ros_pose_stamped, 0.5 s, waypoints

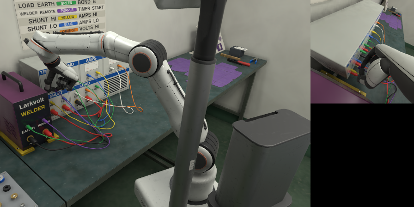R 658 376 175, 19 29 -94, 45 -87 -18, 0, tips 26 52 154, 26 77 156, 9 64 88, -14 62 78, -32 60 71. Base. Camera -440 486 717, 75 -44 -49, -47 -88 8
pose: {position: {x: 0.6584, y: 0.3761, z: 0.1748}, orientation: {x: -0.960, y: -0.220, z: -0.125, w: 0.123}}
gripper: {position: 0.0000}
thumb: {thumb_x: 0.0257, thumb_y: 0.0524, thumb_z: 0.1544}
index: {index_x: 0.0261, index_y: 0.0775, index_z: 0.1563}
middle: {middle_x: 0.0095, middle_y: 0.0643, middle_z: 0.0878}
ring: {ring_x: -0.0143, ring_y: 0.0617, ring_z: 0.0782}
little: {little_x: -0.0315, little_y: 0.0600, little_z: 0.0712}
base: {forward: 0.0000, left: 0.0000, turn_left: 0.000}

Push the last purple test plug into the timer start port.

pose: {position: {x: 0.6412, y: 0.3693, z: 0.1748}, orientation: {x: -0.960, y: -0.220, z: -0.126, w: 0.123}}
thumb: {thumb_x: 0.0282, thumb_y: 0.0630, thumb_z: 0.1493}
index: {index_x: 0.0280, index_y: 0.0675, index_z: 0.1505}
middle: {middle_x: 0.0095, middle_y: 0.0640, middle_z: 0.0883}
ring: {ring_x: -0.0144, ring_y: 0.0617, ring_z: 0.0792}
little: {little_x: -0.0309, little_y: 0.0603, little_z: 0.0716}
base: {forward: -0.0001, left: -0.0001, turn_left: 0.000}
